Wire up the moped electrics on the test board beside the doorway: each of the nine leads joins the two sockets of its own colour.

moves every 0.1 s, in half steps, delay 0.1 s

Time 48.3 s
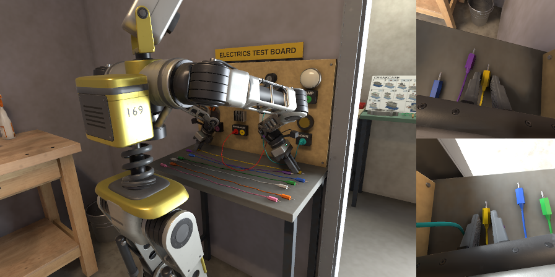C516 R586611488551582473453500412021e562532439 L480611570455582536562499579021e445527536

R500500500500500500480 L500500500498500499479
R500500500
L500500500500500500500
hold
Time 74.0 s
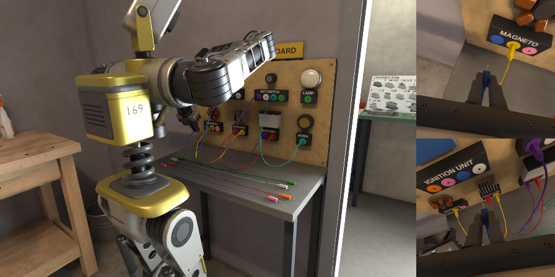C516 R517540542534582546572508431013e542491460 L483585572531582548584501445013e402506543

R523500549503488499500 L526502531501512498500
R515502527 L514500517
R505500507500498500500 L504500505
hold
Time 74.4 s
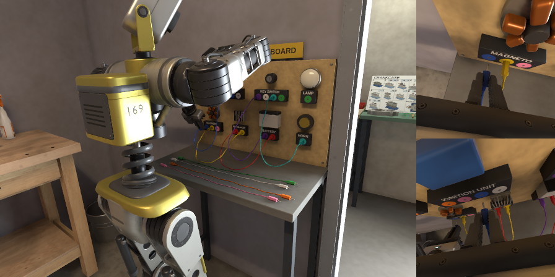C516 R521540553530581550578509438013e539493462 L488585579536581546579500438013e406506544

hold
hold
hold
hold
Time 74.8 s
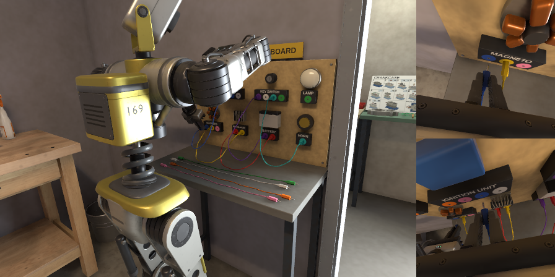C516 R521539553530581550578509438013e539493462 L489585579536581546579500438013e406506544

hold
hold
R502502501 L501500503
R507502508 L504500509497500501500
